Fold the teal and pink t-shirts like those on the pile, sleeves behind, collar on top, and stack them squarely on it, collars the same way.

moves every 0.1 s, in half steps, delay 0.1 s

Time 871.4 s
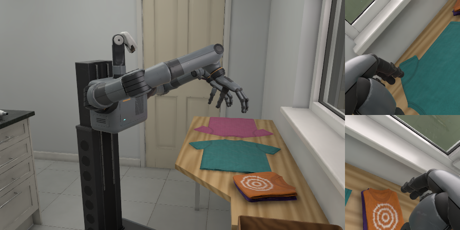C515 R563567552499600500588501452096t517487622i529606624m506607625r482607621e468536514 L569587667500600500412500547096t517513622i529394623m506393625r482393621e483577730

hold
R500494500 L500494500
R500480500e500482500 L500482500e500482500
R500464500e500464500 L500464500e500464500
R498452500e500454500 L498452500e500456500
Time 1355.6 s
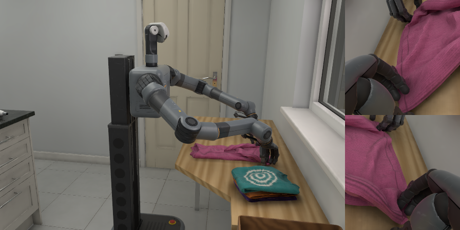C515 R615645584502600502568497573029t517524624i526570624m506570624r485570621e516587536 L623643654502600498458502591028t517476623i526431624m506431624r485430621e546575732

Li500499501m500499501
hold
Lt500501501
hold
Li500499500
R502506500i500501500r500498500 L500506500t500498500i500501500m500501500r500502500
R502506502t501508499i500497500m500498500r500495500 L500506498i500502500
R503506504t501517496i499492499m500496499 L502506498t500496500i500504500m500504500r500504500
R505506503t503529490i499485496m500492497 L501504496t501493499i500504499m500502500r501506500
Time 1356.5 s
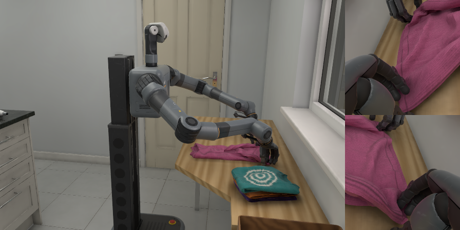C515 R616645585502600502568497573029t517524624i526569624m506570624r486568621e516587536 L623643654502600498458502591028t516476624i525431625m506431625r485431621e546575732

R505506503t503527489i499485495m500491497r500497500 L501504496t502483496i499509498m500504499r501506500
R502504502t504527487i499483494m500490497r500497500 L502504498t503472490i499515495m500508497r500505500
R502502502t503520490i499486495m500492498r500497500 L502504498t504466485i498520493m500510496r500503500
R503502504t503520490i499485495m500493498r500497500 L502504498t504473486i499517493m500510497r500503500
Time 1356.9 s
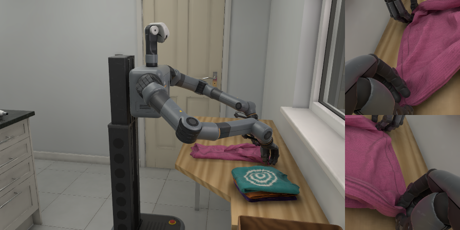C515 R616645585502600502568497573000t518545618i525560622m506561622r486564621e517587537 L623643653501600498458502591006t518461621i525440623m506436623r486438621e547576731

R503504504t503520489i499483493m500492498r500496500 L504502497t503482490i499514494m500507498r500503500
R505506503t504520489i498482493m500493498r500496500 L503502495t504483491i499516493m500506498r500504500
Rt504521489i498481493m500492498 Li499517493m500506498
R502506502r500497500 L501504496t504482490i499518493m500506498r500503500
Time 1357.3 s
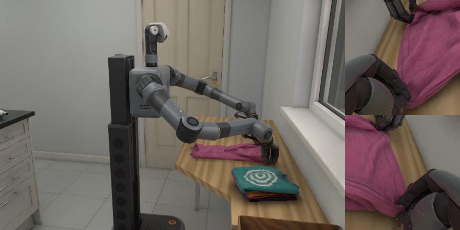C515 R617645586502600503568496573000t517547618i525560623m506558622r486559621e518587537 L623643653501600498458502591000t517449616i524444622m506444621r486441621e547576730

R503506504t504522488i498481492m500492497 Lm500507498r500503500
R505506503t504523487i498480492m500491497r500498500 L503506495t505481489i498518492r500503500
Rt504524487r500498500 Lt505480489i498518492m500507498r500503500
R502506502 Lt505479488i499518492
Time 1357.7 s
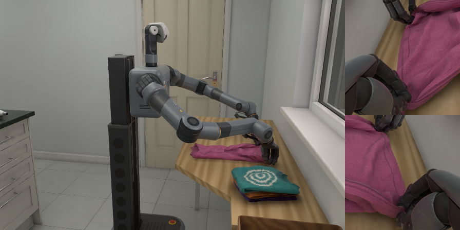C515 R618645587503600503568496573000t517547618i525559623m506558623r487556621e518587538 L624643652502600498458502591000t516450617i524445623m506446622r487445621e547576730

Rt505525486i498479491m500490496r500498500
L502506500t506479487i498519491m500507497r500501500
Rt505525485 Lr500501500
Rt505526485i498478490r500499500
Rm500489495 Lt505478487r500501500
Li498520491
hold
Lt506478487m500507497
Lt506477487r500501500
Li498520490
L500506500m500508496
Lt506477486i498521490r500501500
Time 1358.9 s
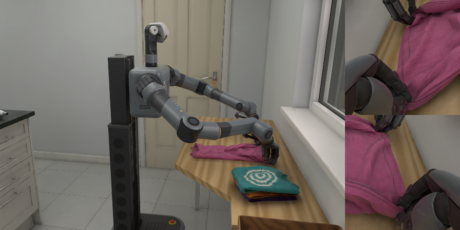C515 R618645587503600503568496573000t517547619i525559624m506557624r487554621e518587538 L624643652502600498458502591000t516448618i524445624m506447623r487449621e548576729

R502504498 L502502502
R501500496498500500500 L505498503502500500500
R501496494 L507492503
R501490494496498499500 L506486501502502498500i498522489
R503484493 L506482499504504497500
